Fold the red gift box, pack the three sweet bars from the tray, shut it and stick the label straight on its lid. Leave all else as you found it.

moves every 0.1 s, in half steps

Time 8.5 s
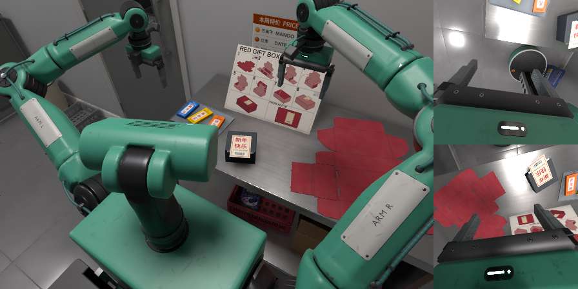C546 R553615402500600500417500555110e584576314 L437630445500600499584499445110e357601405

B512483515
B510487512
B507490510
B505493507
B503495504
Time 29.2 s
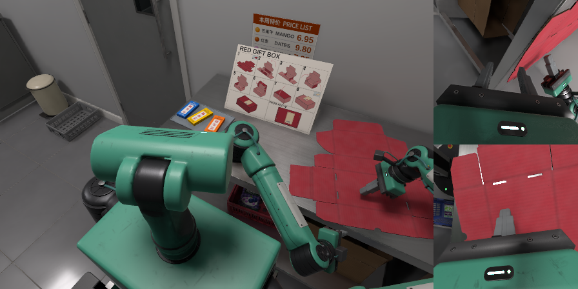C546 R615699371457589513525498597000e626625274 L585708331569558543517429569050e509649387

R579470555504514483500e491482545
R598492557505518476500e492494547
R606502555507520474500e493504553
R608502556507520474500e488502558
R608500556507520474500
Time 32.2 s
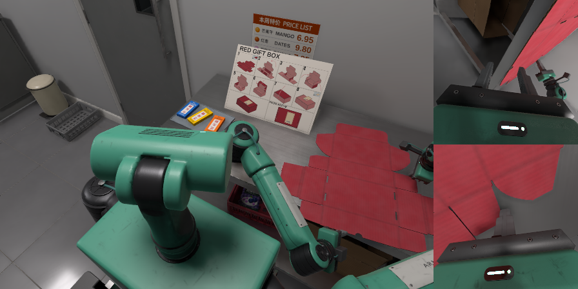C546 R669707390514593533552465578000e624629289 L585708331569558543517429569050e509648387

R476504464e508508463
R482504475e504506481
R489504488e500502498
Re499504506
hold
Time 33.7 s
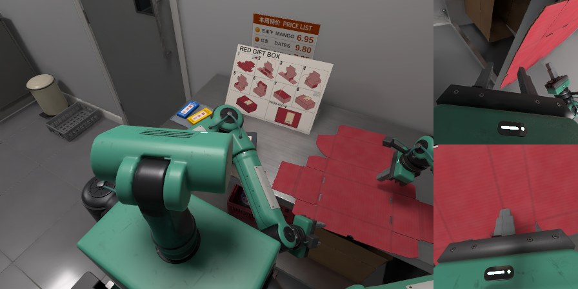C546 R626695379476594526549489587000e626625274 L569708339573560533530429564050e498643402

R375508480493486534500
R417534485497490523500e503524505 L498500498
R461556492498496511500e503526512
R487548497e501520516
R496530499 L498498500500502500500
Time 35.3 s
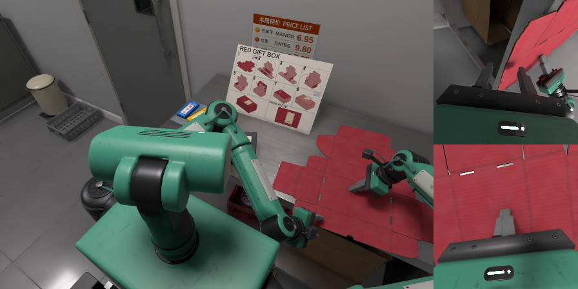C546 R609706376458588521544500590000e627631275 L572710347573561532531429564050e493642407

L516478535
L509460525
L506450519e489460506
L509446523
L512448528498498500500
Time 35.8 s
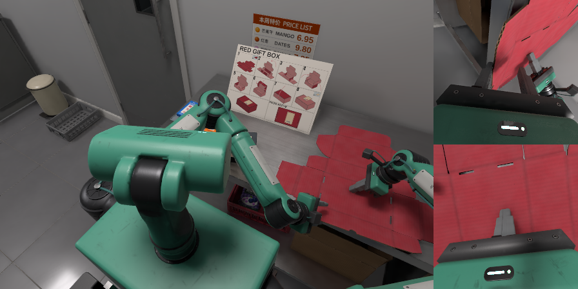C546 R609706376458588521544499590000e627631275 L575701353573561531531430564050e489635410

L516454535494498501500
L519464541487500505500
L520474545480500511500
L523482548474498512500
L523492550474498512500
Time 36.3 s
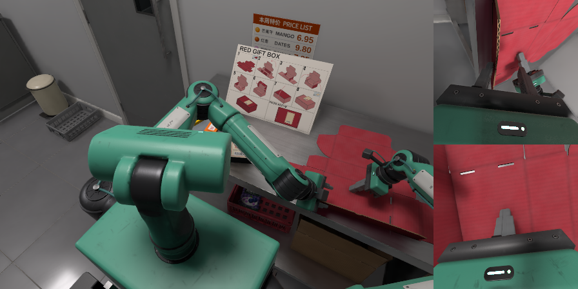C546 R609706376458588521544499590000e627631275 L579693362568569523535441572050e481630416

L523502550475500509500
L523512550479500509500e479510515
L521524549483500508500
L518528543487500507500
L510520527
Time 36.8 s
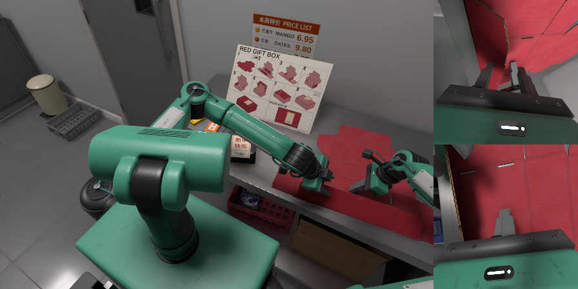C546 R609706376458588521544499590000e627631275 L586697375561579507540462583050e475634420

L500508508498498502500
L487490476498498502500
L475482450497500503500
L470494437495502503500
L474512436495500503500
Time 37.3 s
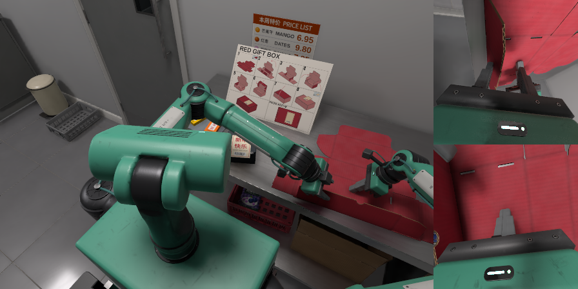C546 R609706376458588521544499590000e627631275 L582696368559580504541466585050e476633420

L487524441495500503500e524514487
L500526451e529512482
L502516471498500500500
R497510497498500500500 L500506490
hold
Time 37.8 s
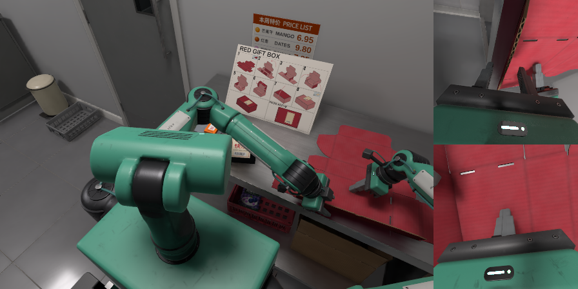C546 R609706376458588521544499590000e627632275 L581701357558581502541469586050e481636417

L498500500500500500460
L498498500500500500460
L498498500500500500460
L498498500500500500472
hold
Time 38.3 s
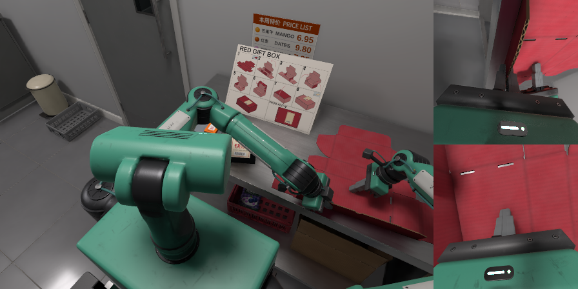C546 R609706376458588521544500590000e627632275 L582700358558581502542468585003e481636417

hold
R500504498
R508476498
R518444498e498476500
R522420499
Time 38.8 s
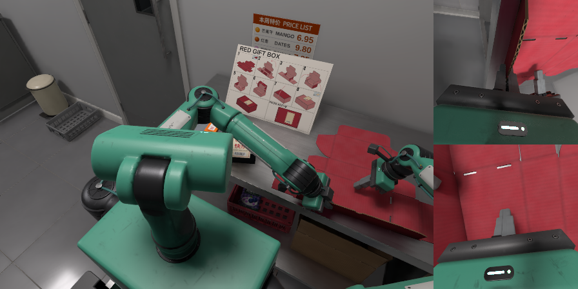C546 R612699376458588520544500590000e627629274 L582700358558581502541468585002e481635417

R518422498
R510452500
hold
R498498500
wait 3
R496498499
hold
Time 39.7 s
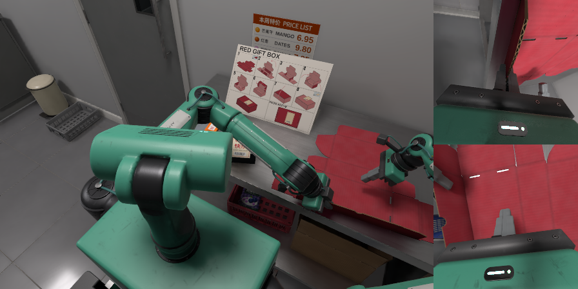C546 R614691376458588520544500590000e626626273 L582700358558581502541468585002e481635417

hold
hold
R499472496491506508540
R501448494481512516540 L495496497496498501500
R501436494478514521540 L488466492491498504500
R501438494478516521540e493480526 L481432488485500507500
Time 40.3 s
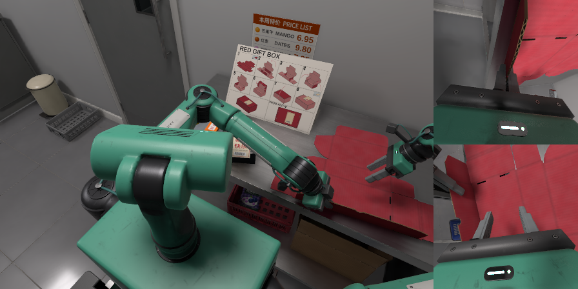C546 R615681375449585513550517585063e626624276 L580696357556583499541473587002e480634417

R500436492478516519500 L472412484483500508500
R500436490476514520500 L465412481483500506500
R500438492478514521500 L461416482483500508500
R501438494476516522500 L460420484481500508500
R501432494471520525500 L457420483481500508500
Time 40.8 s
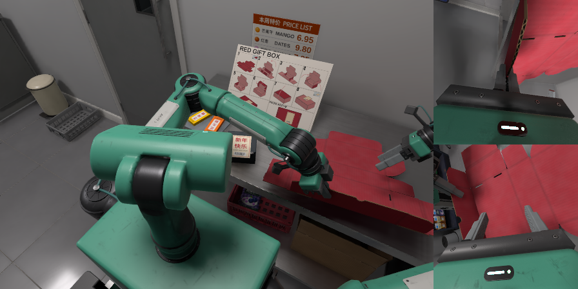C546 R616664373434575504556545570074e624619281 L571674352550585485542491590002e473625420

R501426494464524532500e490488537 L453422483481500508500
R501438494461526535500 L449424491483500508500
R499458496459528536500 L444430496483500508500
R498480498459528537500 L439436503483500508500
R498494500459528537500 L434440508485498507500
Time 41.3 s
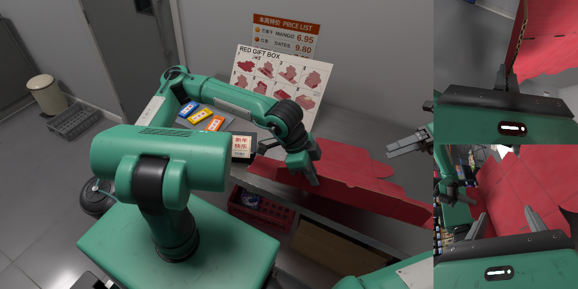C546 R616652372413550499547582532074e623620288 L557655351544585472542509590002e463620424

R496506501459528537500 L431440511485498507500
R497516503459528537500e503534512 L427444514487500507500
R497524505459528537500e503538505 L426462526491500504500
R497526507459528537500e504538501 L425482541
R497532507459528537500 L422494547
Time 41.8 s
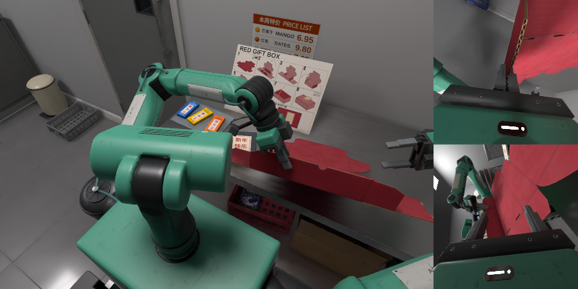C546 R617657373403521509520598492074e625629288 L540645356541584465541518589002e446621430

R498536509459528537500 L426496545e416516518
R500542508459528537500 L453498529e445508510
R500550508461528535500
R497566507471520527500
R495576505483514516500
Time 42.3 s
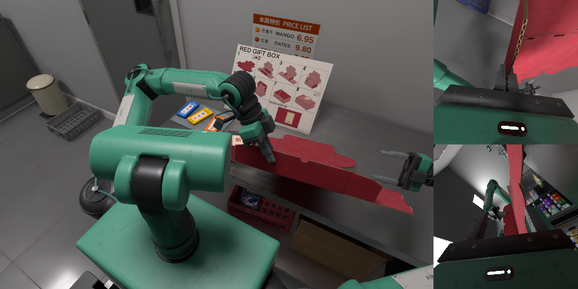C546 R617670376404496529483589457074e626639284 L531644362540584465541518590002e434622432

R493550506491506506500 L498498500498500500500
R494516501
hold
hold
R498496498
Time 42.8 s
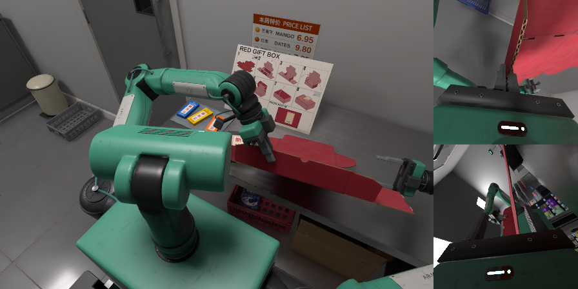C546 R616677376405494531480586454074e626643284 L531644362540584464541519589002e434622432

hold
R479496507e500494508
R448496515e499490504
R425498522e498490502
R419498524502500500500e499494504
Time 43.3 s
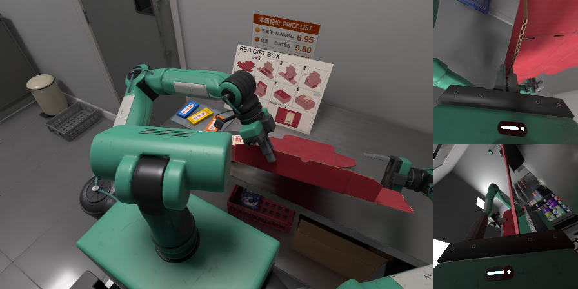C546 R605677380405494531480587454074e626641284 L531644363540584464541519589002e434622432

R427500522e497496507
R438506515e498500509
R447510509500502500471
R450512507
R462508504500500500500
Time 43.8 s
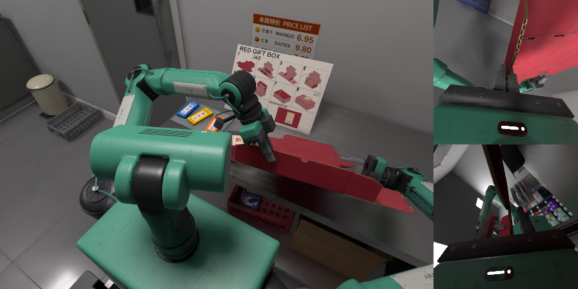C546 R590680384405494532479587455045e626641284 L531644363540584464541519589002e434622432

hold
hold
R498498498
R498498498500500500460
R496498499500500500460
R496498499500500500461
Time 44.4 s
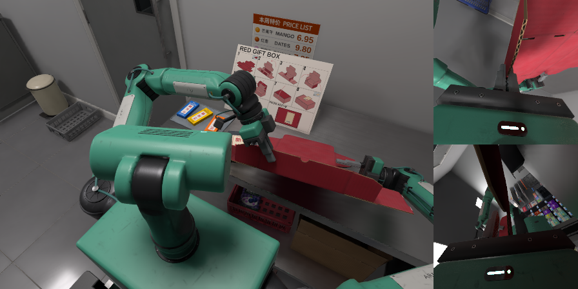C546 R590680384405494532479587455017e626641284 L531644363540584464541519589002e434622432

hold
hold
hold
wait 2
R530498479 L530498479
R565498459e502502483 L565498459
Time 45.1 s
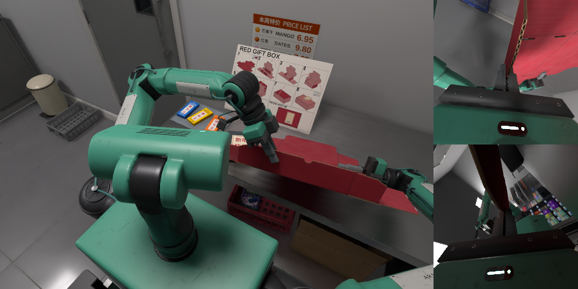C546 R592680382405494532479587455002e626641283 L533644361540584464540519589002e437622432

R583498449e504502479 L583498447
R581498450e502504483 L583498447
R577498451e501506487 L577498451
R570496456 L570498454498500498540
R541496473 L541496473498500498540
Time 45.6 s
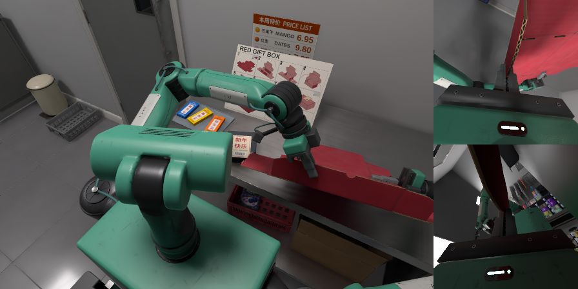C546 R615680369405494532479587455002e627642278 L556644348541584464540519590013e461617424

R512496491e500514502 L512496489500500500540
L496498499500500500522
L494498501
hold
L496494501
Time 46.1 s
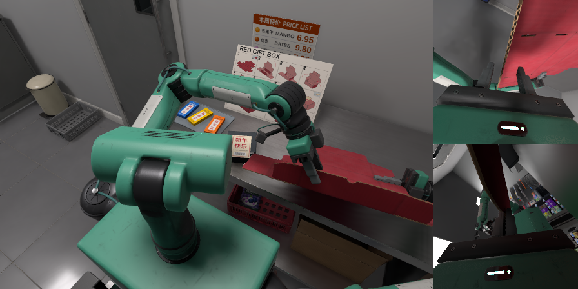C546 R616680369406494532479587455002e627643276 L557644347540584464540519590046e463617423

L482468512
R496498499 L465442526
L448446534501500496500
R497496503502498500500 L442470533e441498523
R506498519515498495500 L452492525501500496500e453504518
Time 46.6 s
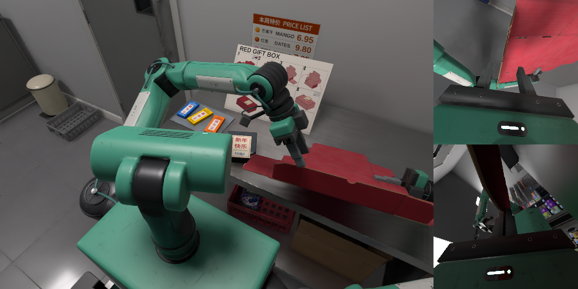C546 R616680369405495532480587455002e627643277 L548634354542584464540518590046e453615426

R516498537530498487500 L470504513e470508513
R524498544537496484500 L481510508502500498500
R525494542540494485500 L481508506
R519496541542492487500 L478508505500500498500
R518496545542492485500 L477508507500500498500
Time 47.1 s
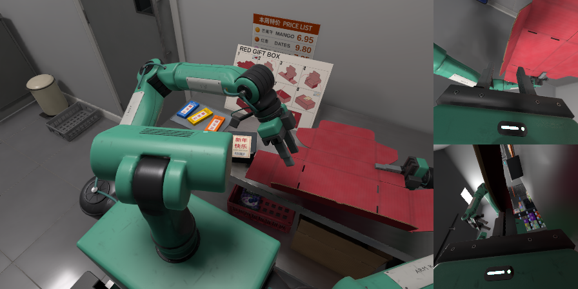C546 R622681382405499532496599489002e625648291 L541637357544583465541516590046e446616429

R515498540537496484500 L477508509502500498500
R511500532537496484500 L479508507502500498500
R509500525537498484500 L478508505502500498500
R505502523539498483500 L479508507502500498500
R505502522539500483500 L479508507
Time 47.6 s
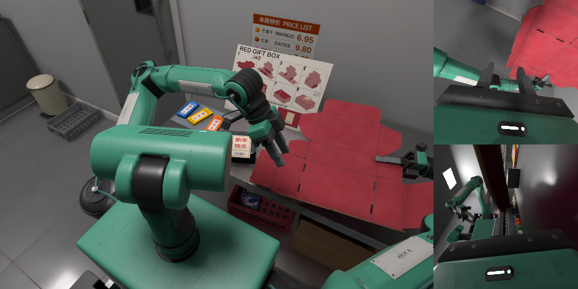C546 R626682391405504530512596525002e619653305 L536639359546582466541515590046e440619431

R502502520539500483500 L475512509499500496500
R500504510537498484500 L460524521501500494500
R496502499539498483500 L443538539502500491500
R490502490539500483500 L444552563503498487500
R488504484539500481500e514488472 L458564583503498487500e393570507
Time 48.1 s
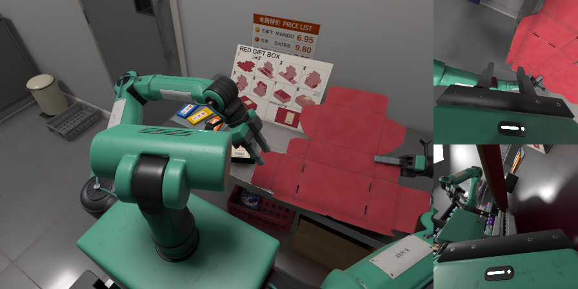C546 R626683392406507533525579556002e618655307 L525649370553578467541510590046e423629434

R490506484539500481500 L490566594503500487500e418568501
R492508483539500479500 L517560597504500489460
R492510481540500479500 L524544575503498493460
R491510479541498481500 L520524545501498496460
R489510478541498481500 L517514529502498498478
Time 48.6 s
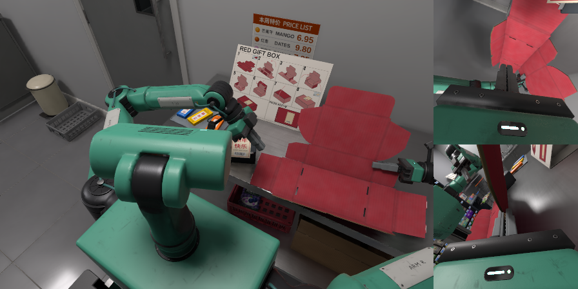C546 R625686388407510536536549579002e623652296 L529662389558575468542506591000e410642434

R487510476539498479500 L517514529502500498500
R487512476539498479500 L517514531501500496500
R489514478539498481500 L515514532
R489514478537498482500 L515516532502498498500
R489512478535500482500 L517516531502498498500
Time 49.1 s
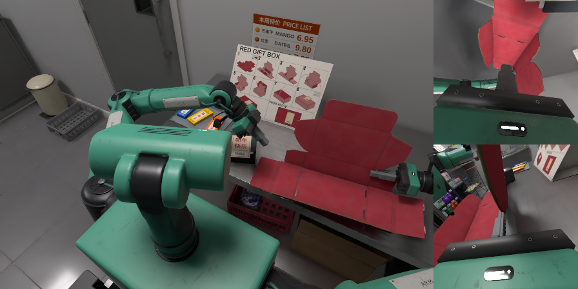C546 R622690382409512540541513590002e625654285 L533667398560574469541504591000e411646434

R490510482528500486500 L517516529501500496500
R493508487516498490500 L515516530
R495504495507498494500 L515514532502500498500
L517516533501498496500
L523524542501498496500
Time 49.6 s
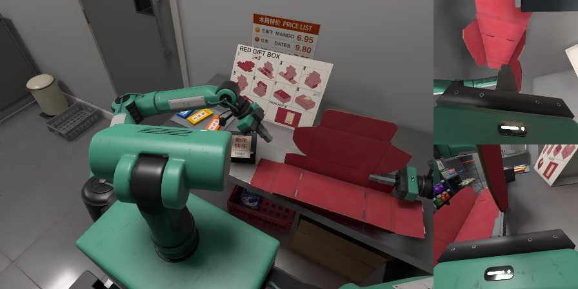C546 R621691380410512541542501591002e626655281 L538672407562572470541502591000e413650434

L529534551501500496500e516518501
Re500496510 L544556554501500496500
L554574552501498496500
L544566535
L530546516
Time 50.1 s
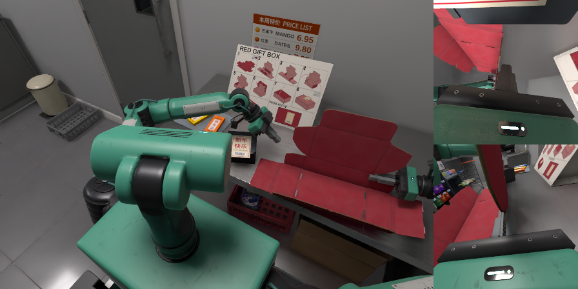C546 R621691380410512541542501591002e626655281 L550687419564571470541500591000e421658433

R498500498502500498500 L522536508
L518532506
L511518504
hold
hold
hold
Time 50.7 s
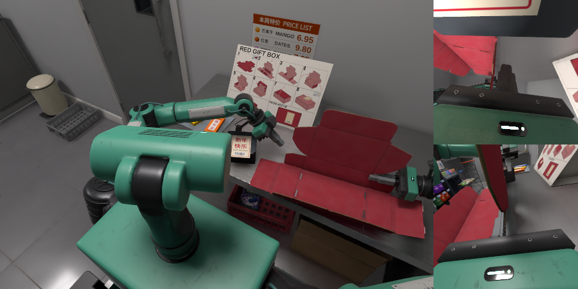C546 R621691380410512541542501591002e626655281 L553693420564571471541500591000e425661433

L518516488499500494500
L537532474496500489500
L535534464494496489500
L522522460496490491500
L500510451498482492500
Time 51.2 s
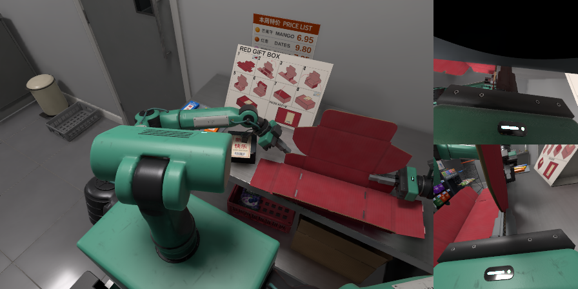C546 R621691380410512541542501591002e626655281 L560699413570565471538500592000e428667431

L485502442499474494500
L487498437498464498500
L501498436498458500500
L522496442499456504500
L537498453498458509500
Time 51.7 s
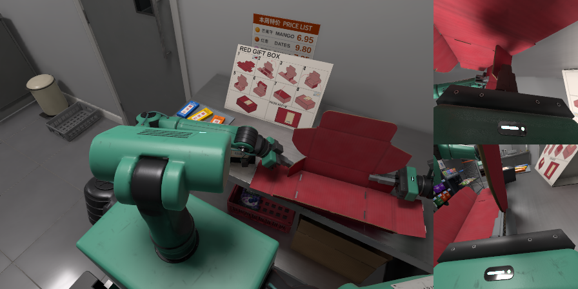C546 R621691380409512541541501591002e626655281 L560700398576564496506500600000e430670431

L550498465496454511500
L557498478496448511500e615514471
L558498492498442509500e617508465
L554500503497440505500e610510458
L548502516500440498500e595514457
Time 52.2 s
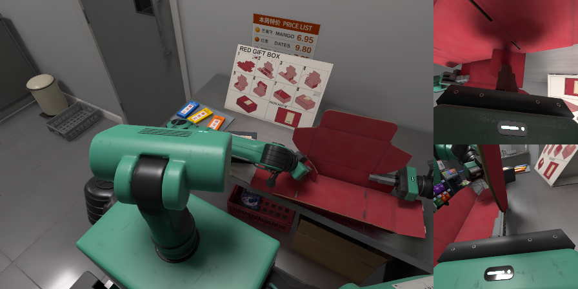C546 R621691380410512541542501591002e626654281 L575700393565570529459500591000e459674423

L543502528503442493500
L525500519505464493500
L503498505502490498500
L470498492500520502500
L441496482501544504500
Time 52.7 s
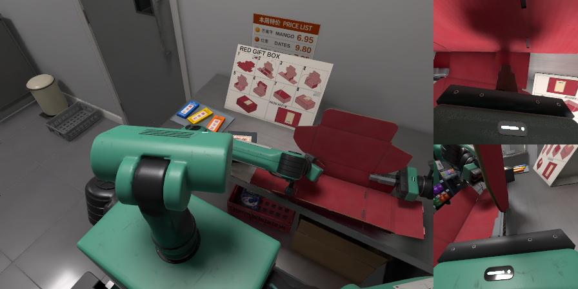C546 R621691380410512542542501591002e626654280 L579700395559567544440500580000e467676418

L423494476501556504500
L422494472499558504500
L425494473499558506500
L427492477500556508500e409458534
L428494479502556510500
